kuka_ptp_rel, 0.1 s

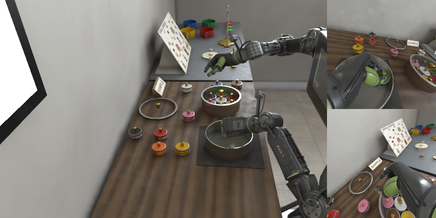R joints 19 66 -23 139 16 -89 134, 466 -327 190, 71 27 -65, 36 -93 0, 14, tips 15 27 124, 15 67 125, 6 44 75, -10 40 67, -21 39 59. L joints 18 16 -57 123 -3 -65 93, 382 -96 67, 11 -75 -65, -99 -15 -1, 2, tips 15 -34 124, 16 -57 125, 7 -45 63, -10 -43 56, -22 -42 51. Torso joints 463. Base. Camera 466 875 778, 15 -83 -54, -99 -13 -7

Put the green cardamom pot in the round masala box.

R: GRIP(13.9)
L: PTP_REL {A1 -0.56, A2 0.17, A3 -0.12, A4 -0.42, A5 -0.50, A6 0.86, A7 0.11}
L: GRIP(0.5)
